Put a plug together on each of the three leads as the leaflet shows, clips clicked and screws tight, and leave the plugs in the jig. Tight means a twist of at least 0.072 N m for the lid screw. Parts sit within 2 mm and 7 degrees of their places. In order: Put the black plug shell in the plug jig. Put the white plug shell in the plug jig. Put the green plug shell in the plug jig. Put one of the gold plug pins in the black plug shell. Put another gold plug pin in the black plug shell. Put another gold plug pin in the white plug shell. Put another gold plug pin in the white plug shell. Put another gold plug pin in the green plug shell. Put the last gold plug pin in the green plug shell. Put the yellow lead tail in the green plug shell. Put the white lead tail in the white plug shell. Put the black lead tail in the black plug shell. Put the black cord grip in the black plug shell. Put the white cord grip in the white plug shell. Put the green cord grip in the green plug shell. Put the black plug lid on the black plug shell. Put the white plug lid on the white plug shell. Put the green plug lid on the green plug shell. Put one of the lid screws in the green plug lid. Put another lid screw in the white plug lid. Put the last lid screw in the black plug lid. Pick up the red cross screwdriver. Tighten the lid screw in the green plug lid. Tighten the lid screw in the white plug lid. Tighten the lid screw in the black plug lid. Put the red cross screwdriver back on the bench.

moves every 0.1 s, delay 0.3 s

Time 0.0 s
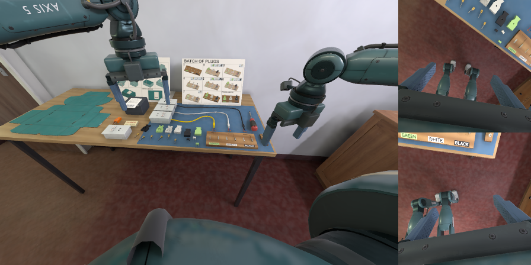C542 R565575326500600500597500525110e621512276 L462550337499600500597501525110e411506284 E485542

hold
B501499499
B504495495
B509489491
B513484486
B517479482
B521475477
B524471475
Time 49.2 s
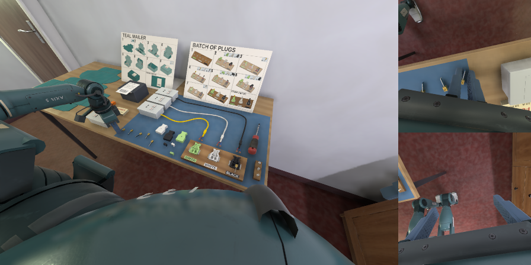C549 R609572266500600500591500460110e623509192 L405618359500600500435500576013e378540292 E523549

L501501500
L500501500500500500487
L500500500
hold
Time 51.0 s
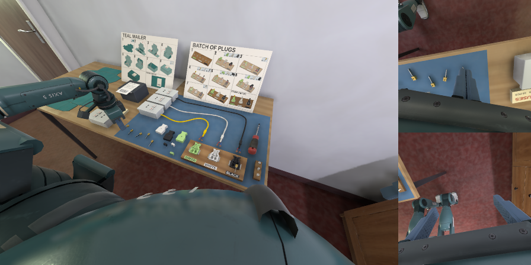C549 R609572266500600500591500460110e623509192 L419609353500600501431499572000e377539291 E523549

Re500498500 L553500479500494499500e518490530
L552501479500495500500
L553500479500495500500
L553500479500494499500
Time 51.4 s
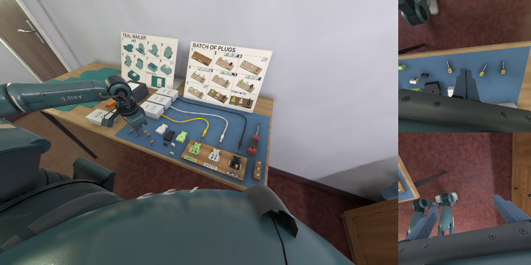C549 R610573266500600499591500460110e623510192 L441609343499600500426499567000e382538300 E523549

L553500479500494499500e537492536
L553500479499494499500e543489536
L554499479499495500500
L553499479500495500500
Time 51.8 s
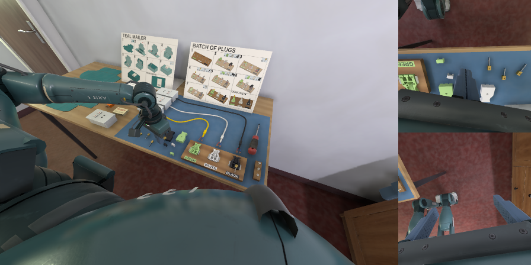C549 R609573266500600499591500460110e623509193 L463609334499600501421499561000e394534315 E523549

L552500479500494499500
L552500479500494499500
L552500479500495499500e559500516
L553500479500495499500e561500511
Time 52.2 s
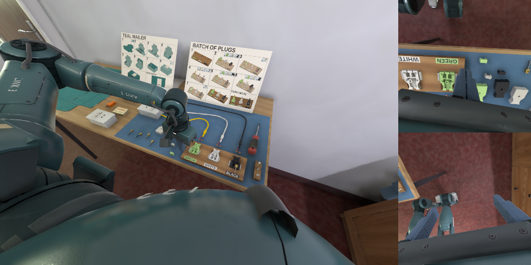C549 R609573266500600500591499460110e623509192 L486609325499600500416499554000e415531329 E523549

L553499479500494499500e560502506
L550500479500494500500e556504502
L545501482500495500500e550505498
L537503485500496499500e539506496
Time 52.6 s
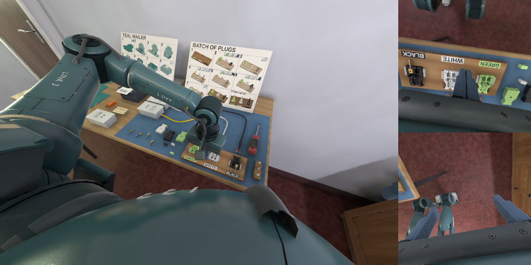C549 R609572266500600499591500460110e623509192 L508608315499600501412499547000e440530337 E523549

L523509491e524507497
L510512497
L502509499
L500504500
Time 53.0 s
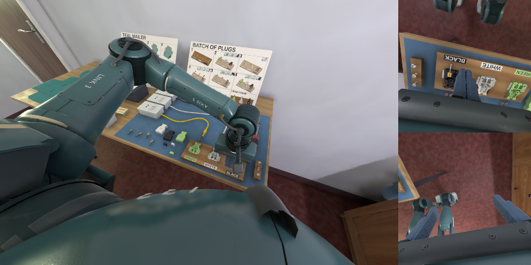C549 R609572266500600499591500460110e622509192 L527609307499600501409499540000e462532336 E523549

hold
hold
L500502500
L500504500
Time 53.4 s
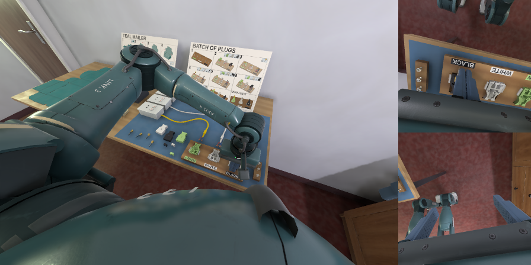C549 R609573266500600500591500460110e623509193 L530613306500600501408499540000e465535336 E523549

L500505500
L500505501
L500505500
L499505500
hold
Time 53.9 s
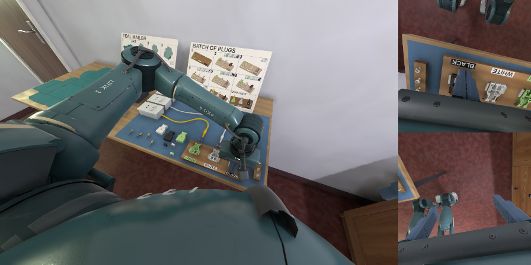C549 R609573266500600500591500460110e623510193 L530615306500600501408500540000e465536335 E523549

L500501500
hold
hold
L500500500500500500510
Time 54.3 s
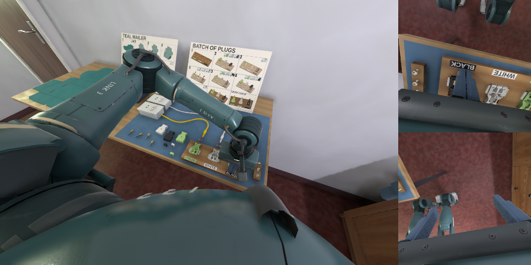C549 R609573266500600500591500460110e623509193 L530617306500600501408500540000e465537335 E523549

L499500500500500500506
hold
hold
hold
hold
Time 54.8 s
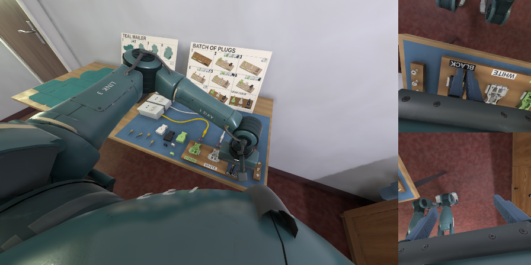C549 R609573266500600500591500460110e623509193 L530617306500600501408499540007e465537336 E523549

L500496500
L501489500
L494485503
L481485508
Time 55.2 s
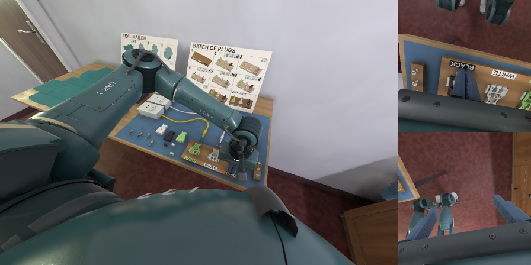C549 R609573266500600500591500460110e623509193 L530617306500600501408500540003e465537336 E523549

L467489513
L456495516
L449500518500499501510
L448500519
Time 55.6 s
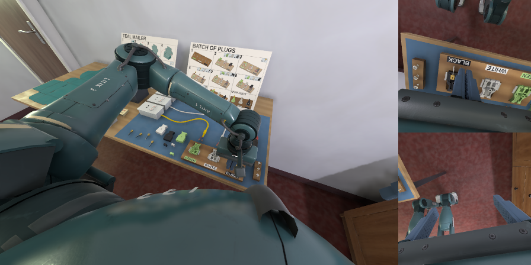C549 R609573266500600500591500460110e623510193 L526611308500600501408499540003e460534336 E523549

L448500519e443495490
L448500519500499500500e442495485
L448500520
L448500520500499501500
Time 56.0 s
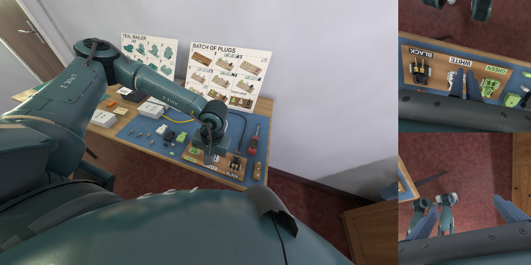C549 R609573266500600500591500460110e623510192 L506610316500600501408499539012e438532336 E523549

L448501519
L448501519
L447500519500499500500
L447500520
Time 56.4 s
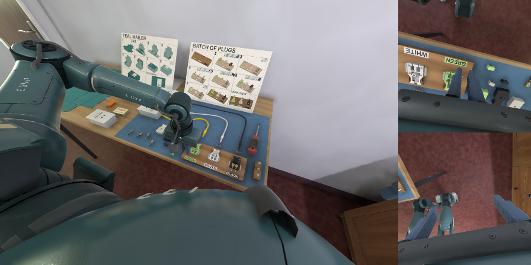C549 R610573266500600500591500460110e623510192 L484610324500600501408500538013e413532328 E523549

L448500519
L447500519500499501500
L448500519
L448500520
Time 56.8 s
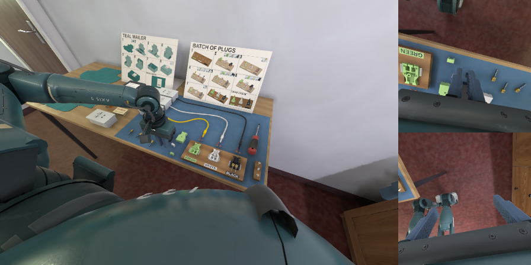C549 R610573266500600500591500460110e623510192 L462610333500600500407500537013e392535313 E523549

L448500519
L448501519500499501500
L452501517e492507480
L459500515e495507485
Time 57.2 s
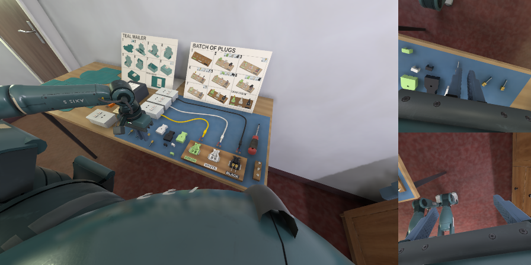C549 R609573266500600500591500460110e623510192 L440610341500600500407500536013e381538298 E523549

L470503511e498505491
L483509507
L494510503
L499506501
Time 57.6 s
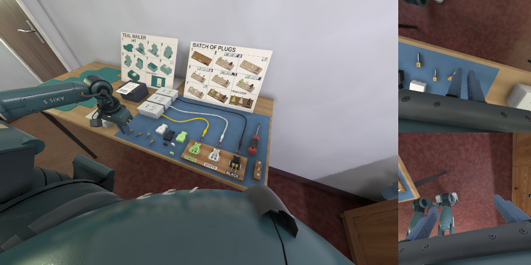C549 R609572266500600500591500460110e623509192 L420609349500600500407500536013e376540289 E523549

hold
L500500500
hold
L501501502
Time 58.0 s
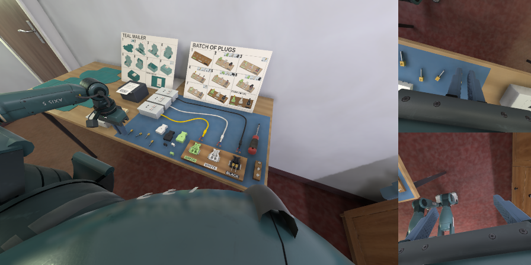C549 R609572266500600500591500460110e623509192 L415613351499600500407499536013e376541288 E523549

L504505507
L505508510
L505509510
L503508506
L502508504
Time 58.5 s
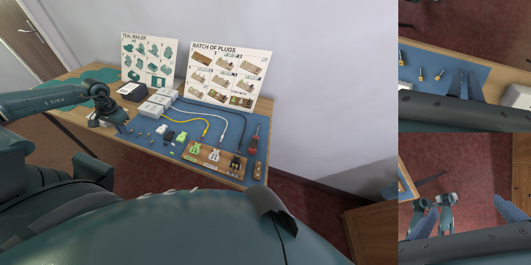C549 R609572266500600500591500460110e623509193 L416614352499600500407499536013e377540290 E523549

L501507502
L500506501
L500505500
hold
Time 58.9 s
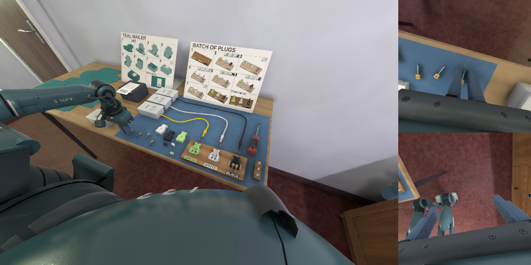C549 R609572266500600500591500460110e623509192 L417617355499600500407499536013e379539294 E523549

hold
hold
L500500500500500500487
hold
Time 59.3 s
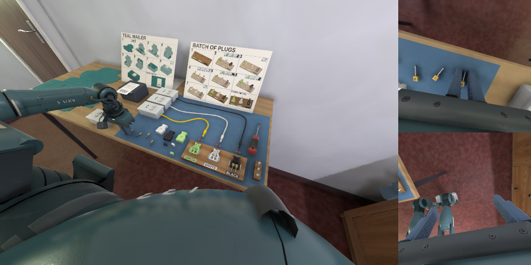C549 R609572266500600500591500460110e623509192 L418619355499600500407499536013e380539295 E523549

hold
hold
hold
hold
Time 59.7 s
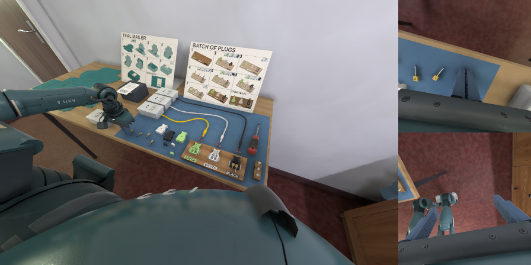C549 R609572266500600500591500460110e623509192 L418619355499600500407499536001e380539295 E523549

L500496500
L500489500
L504481498
L511475495
L524477490
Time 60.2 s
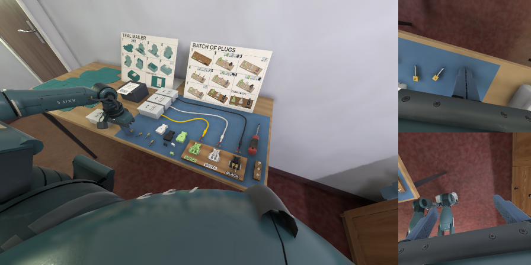C549 R609572266500600500591500460110e623509192 L418619355499600500407499536000e379539295 E523549

L537487485
L547496481500501500500
L550500479
L551500479
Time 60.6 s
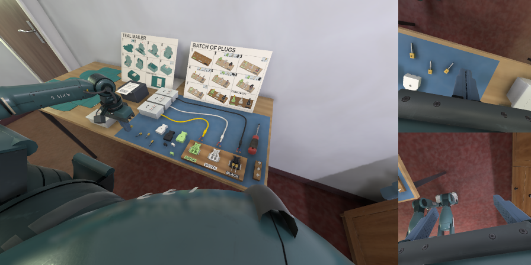C549 R609572266500600500591500460110e623509193 L423610353499600500407499536000e379539294 E523549

L550500480500501499500e519491527
L551500480e523490531
L550500480e528490533
L549500479e533490534
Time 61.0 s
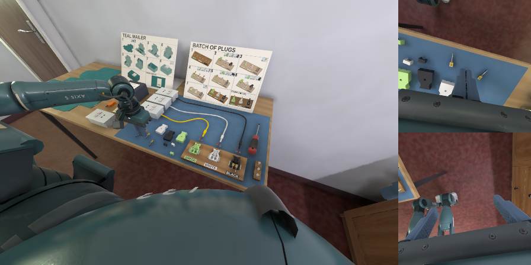C549 R609572266500600500591500460110e623509192 L443609344499600501407499536000e383537302 E523549

L550499479500501500500
L550500479
L550500479499501499500
L551500479499501499500
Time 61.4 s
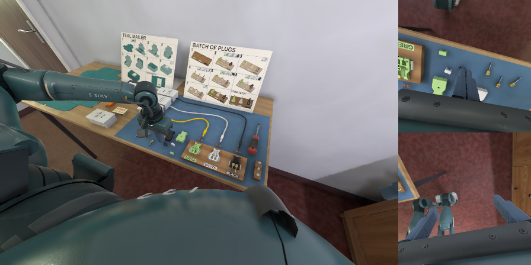C549 R609572266500600499591500460110e623509192 L464609335499600501407499537000e395532316 E523549

L550500480e552496525
L550500480500501499500e554495521
L549500480
L545501481
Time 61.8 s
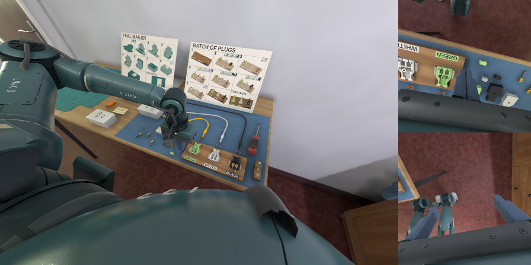C549 R609573266500600499591500460110e623509193 L485609326499600500408499539000e414531329 E523549

L539502484500501500500
L528505488
L514510494
L505511498
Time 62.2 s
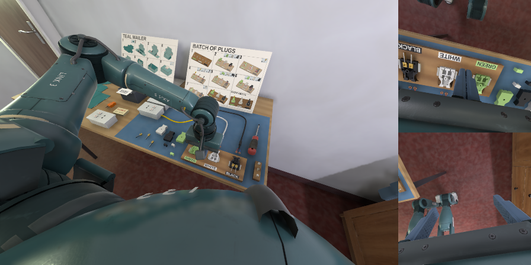C549 R609573266500600499591500460110e623510193 L506610317499600500408499539000e437531336 E523549

hold
hold
hold
L499502501
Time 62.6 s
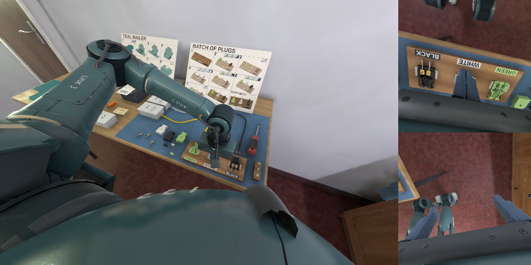C549 R609573266500600499591500460110e623510193 L514613314499600501408499540000e447534337 E523549

L499505500
L500506500
L500505500
L500505500
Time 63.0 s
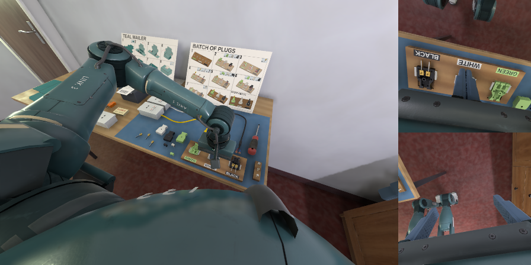C549 R609573266500600500591500460110e623510193 L513614314499600501408499540000e447534337 E523549

L500505500
hold
hold
L500500500500500500510
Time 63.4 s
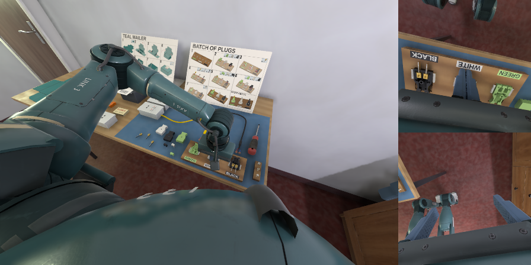C549 R609573266500600500591500460110e623510193 L513616314499600500408499540000e447535337 E523549

L500500500500500500506
L500499500
L500493500
L498486501
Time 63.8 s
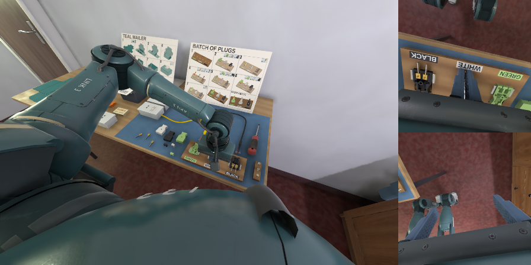C549 R609573266500600500591500460110e623510193 L513617314499600500408499540009e447536337 E523549

L488485505500501500500
L475487509500503500500e469488497
L462493514500505500500e458491493
L454498516500506500510e447495489
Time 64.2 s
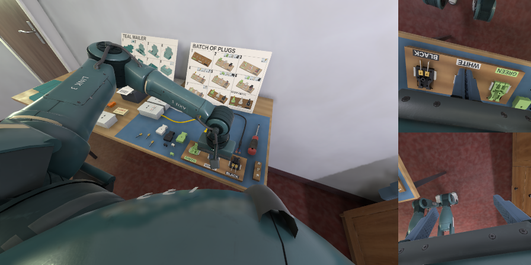C549 R609573266500600500591500460110e623510193 L513613314499600501409499540003e446534337 E523549

L450500518500507500500
L449500519500507500500
L448501519500507501500
L449500518500507501500
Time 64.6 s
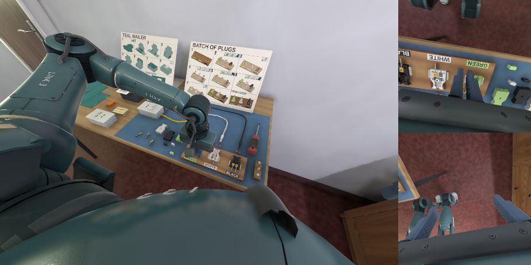C549 R609572266500600500591500460110e623509192 L496609320500600501412500547012e429530334 E523549

L448500518500506501500
L449500518500506500500
L448500519500507500500
L449500519500507501500
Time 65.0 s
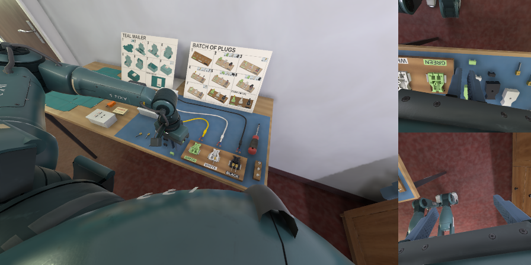C549 R609572266500600500591500460110e623509192 L474610328500600500417500556013e405531324 E523549

L449500518500507501500
L449500518500507501500
L450500518500507501500
L450501518500507500500
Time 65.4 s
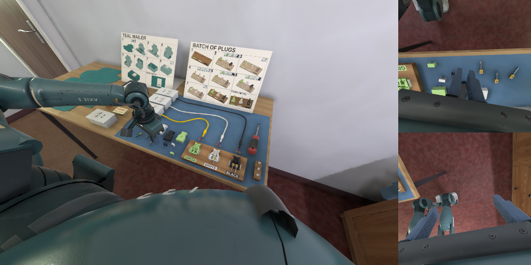C549 R609572266500600500591500460110e623509192 L452609337500600500423500564013e388535308 E523549

L456501516500506500500
L464502513501505501500
L478506508
L490510504
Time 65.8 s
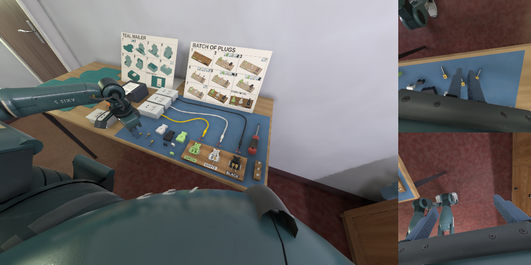C549 R609572266500600500591500460110e623509192 L431610345500600500430500571013e379539294 E523549

L497508502
hold
hold
hold
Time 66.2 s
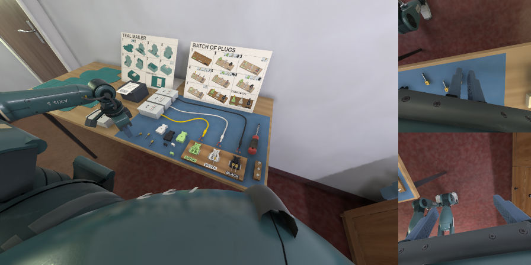C549 R609572266500600500591500460110e623509192 L423613348500600501432499573013e377540290 E523549

L504502503
L508505506
L509507506499501500500
L508507506
L506506505
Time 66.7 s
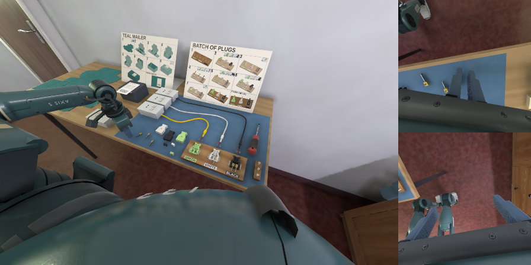C549 R609572266500600500591500460110e623509193 L424613348499600501432499573013e378539291 E523549

L504507503
L502507502
L501506501
L500505500
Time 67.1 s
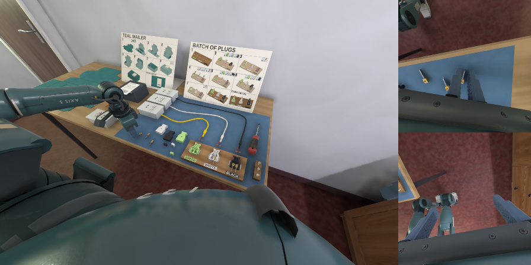C549 R609572266500600500591500460110e623509192 L427616351499600500433500574013e380539296 E523549

L500505500
hold
hold
hold
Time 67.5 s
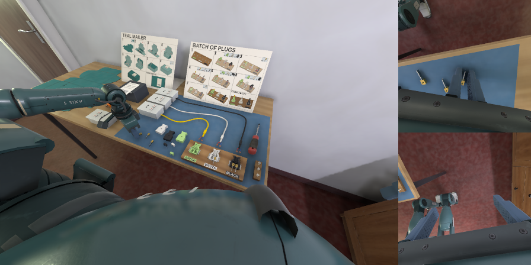C549 R609572266500600500591500460110e623509192 L428619351499600500433500574013e381539298 E523549

L500500500500500500487
hold
hold
hold
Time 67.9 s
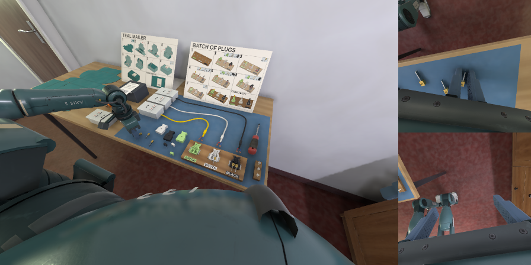C549 R609572266500600500591500460110e623509192 L428619351499600500433500574013e381539298 E523549

L500496500
L500489500
L504481498
L510475495500499500500
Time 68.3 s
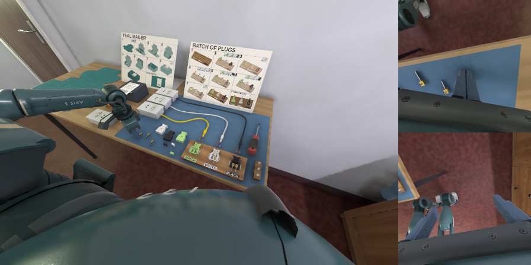C549 R609572266500600500591500460110e623509192 L428619351499600500433500574000e381539298 E523549

L522478491500497500500
L536488485500494500500
L546496481500493500500
L549499480500493500500
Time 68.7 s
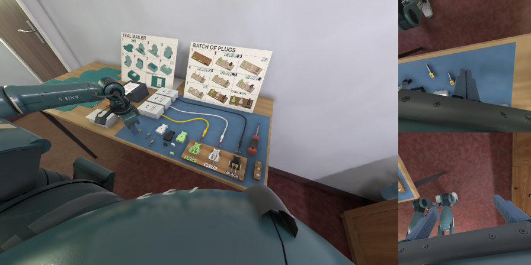C549 R609572266500600500591500460110e623509192 L431611350500600500432499573000e380538297 E523549

Re500500499 L549500480500493499500e520493529
L550500479500493499500
L549499480500493500500
L549500479499493500500
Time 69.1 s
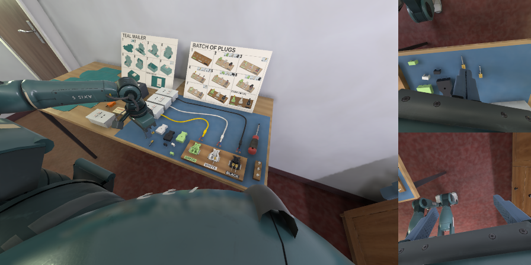C549 R609572266500600500591500460110e623509192 L450609342499600501425499566000e385537304 E523549

L549500479499493499500
L549500479500492499500e541495531
L549500479500492500500e545495530
L549500480500493500500e550498527
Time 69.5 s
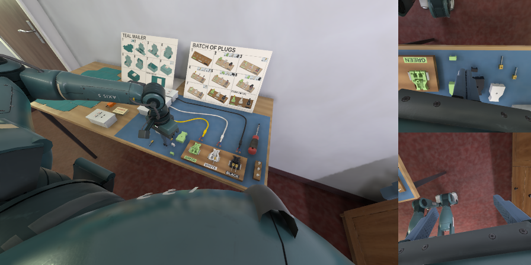C549 R609572266500600500591500460110e623509192 L470609332499600500419499558000e397534318 E523549

L549500480500493499500e550501522
L548500480500493499500e552502518
L543500482500494499500e548502513
L538502484500494499500
